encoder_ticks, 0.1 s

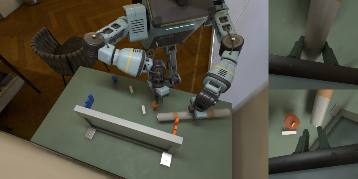R joints -39 131 65 120 73 -69 -33, 526 -226 150, 41 -3 -91, 87 32 38, 22. L joints 119 -8 -106 45 101 -79 132, 604 -43 67, -1 1 -100, 99 -17 -1, 43. Torso joints 370. Base. Camera 862 -403 883, -53 8 -85, 22 97 -5
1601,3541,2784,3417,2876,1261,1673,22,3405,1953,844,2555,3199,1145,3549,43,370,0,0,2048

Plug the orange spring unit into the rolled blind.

1595,3556,2806,3363,2991,1230,1776,22,3406,1954,845,2556,3200,1144,3549,33,370,0,0,2048
